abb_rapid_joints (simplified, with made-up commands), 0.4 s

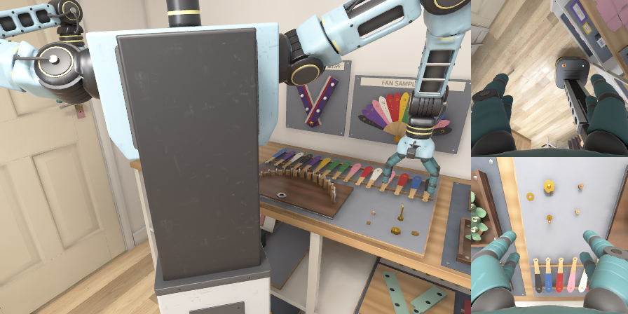R joints 40 134 -105 116 111 -31 -79, 74 -569 909, 0 0 -100, 72 69 0, 94, tips 19 -55 131, 19 56 132, -19 56 132, -19 -56 132. L joints 147 76 -125 123 -69 101 -45, 362 306 1165, 0 0 -100, 0 -100 0, 112, tips 19 66 131, 19 -66 131, -19 -66 131, -19 66 131. Torso joints 769. Base. Camera -574 8 1322, 91 -13 -40, -16 -99 -5
T_ROB_R: MoveAbsJ [40.0,134.4,-104.6,115.7,110.8,-31.3,-79.4], v10, fine, tool0;
T_ROB_R: g_MoveTo 94.3;
T_ROB_R: Set_thumb [18.6,-54.8,131.4];
T_ROB_R: Set_index [18.6,55.7,131.5];
T_ROB_R: Set_middle [-18.6,55.8,131.5];
T_ROB_R: Set_ring [-18.6,-55.7,131.5];
T_ROB_L: MoveAbsJ [146.6,76.4,-125.1,123.1,-68.8,100.5,-45.3], v10, fine, tool0;
T_ROB_L: g_MoveTo 111.7;
T_ROB_L: Set_thumb [18.6,66.1,131.0];
T_ROB_L: Set_index [18.6,-66.1,131.0];
T_ROB_L: Set_middle [-18.6,-66.1,131.0];
T_ROB_L: Set_ring [-18.6,66.1,131.0];
Set_torso [768.5];
Set_base [0.0,0.0,0.0];

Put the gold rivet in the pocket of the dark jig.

T_ROB_R: MoveAbsJ [39.9,126.3,-109.2,111.5,108.0,-25.1,-75.9], v100, fine, tool0;
T_ROB_R: g_MoveTo 63.8;
T_ROB_R: Set_thumb [18.6,-36.3,119.7];
T_ROB_R: Set_index [18.6,39.6,123.5];
T_ROB_R: Set_middle [-18.6,39.4,123.0];
T_ROB_R: Set_ring [-18.6,-39.3,123.0];
Set_base [0.0,0.1,0.0];
